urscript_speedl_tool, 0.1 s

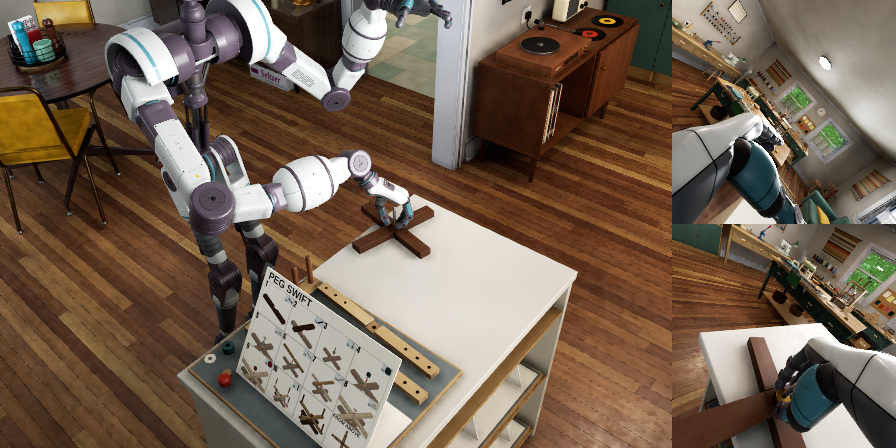R 108 1281 1559, -1 100 -1, 99 0 -17, 16, tips 20 40 153, 35 78 155, 8 75 154. L 219 768 1869, 2 12 -99, -100 2 -2, 119, tips 21 13 152, 30 -130 154, 6 -130 154. Base. Camera 1329, -4 64 77, 100 6 0

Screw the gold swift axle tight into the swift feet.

speedl(in_tool([0.003, -0.004, -0.005, 0.02, -0.01, 1.79]), a=5) # right
rq_move(252) # right
set_thumb([0.009, 0.017, -0.010]) # right
set_index([0.000, 0.000, 0.000]) # right
set_middle([0.000, 0.000, 0.000]) # right
speedl(in_tool([0.000, 0.000, 0.000, 0.00, 0.00, 0.00]), a=5) # left
rq_move(0) # left
set_thumb([0.000, 0.000, 0.000]) # left
set_index([0.000, 0.000, 0.000]) # left
set_middle([0.000, 0.000, 0.000]) # left
set_base([0.000, 0.000, 0.00])
